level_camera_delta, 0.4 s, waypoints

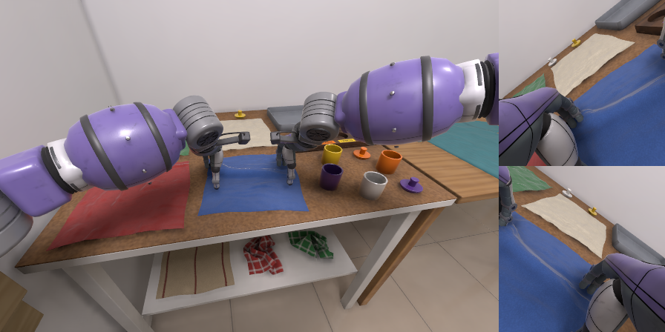R 100 336 450, 0 100 0, -13 0 99, 70, tips 15 4 124, 22 89 126, 4 89 126, -13 90 122. L -89 335 434, -1 100 0, 13 0 -99, 70, tips 15 -4 124, 21 -89 125, 4 -89 125, -12 -90 121. Base. Head -12 35. Camera 365, 0 58 81, 100 0 0

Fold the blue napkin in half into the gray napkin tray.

R500514500500500500500t500500500i500500500m500500500r500500500 L500514500t500499500i500500500m500500499r500500500
